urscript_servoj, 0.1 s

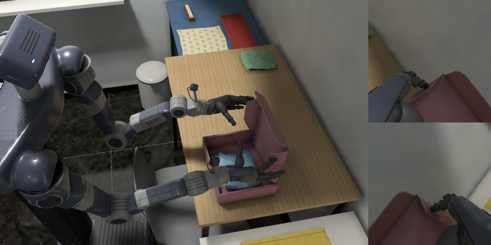R joints -16 33 12 84 23 -34 64, 694 -51 1099, 56 83 -6, 83 -56 -7, 96, tips 15 -18 121, 20 106 124, 4 147 108, -17 140 103, -37 121 88. L joints -22 26 19 95 -7 -34 89, 670 124 1099, 78 -62 -6, -62 -78 7, 96, tips 16 18 121, 20 -108 123, 4 -147 109, -17 -139 103, -36 -121 89. Torso joints 601. Base. Camera 445 -641 1996, 1 63 -78, 100 -3 -1
servoj([-0.2731, 0.5715, 0.2109, 1.4574, 0.4044, -0.6011, 1.1167]) # right
rq_move(0) # right
set_thumb([0.015, -0.018, 0.121]) # right
set_index([0.020, 0.106, 0.124]) # right
set_middle([0.004, 0.147, 0.108]) # right
set_ring([-0.017, 0.140, 0.103]) # right
set_little([-0.037, 0.121, 0.088]) # right
servoj([-0.3899, 0.4475, 0.3369, 1.6573, -0.1300, -0.5900, 1.5584]) # left
rq_move(0) # left
set_thumb([0.016, 0.018, 0.121]) # left
set_index([0.020, -0.108, 0.123]) # left
set_middle([0.004, -0.147, 0.109]) # left
set_ring([-0.017, -0.139, 0.103]) # left
set_little([-0.036, -0.121, 0.089]) # left
set_torso([0.601])
set_base([0.000, 0.000, 0.0000])

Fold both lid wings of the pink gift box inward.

servoj([-0.1793, 0.5779, 0.1706, 1.4904, 0.5887, -0.7773, 1.0110]) # right
set_index([0.019, 0.101, 0.125]) # right
set_middle([0.004, 0.146, 0.108]) # right
set_ring([-0.016, 0.140, 0.103]) # right
set_little([-0.038, 0.122, 0.086]) # right
servoj([-0.2647, 0.4337, 0.2651, 1.7156, 0.1615, -0.7293, 1.3691]) # left
set_index([0.019, -0.103, 0.125]) # left
set_ring([-0.017, -0.140, 0.103]) # left
set_base([0.000, 0.000, -0.0002])
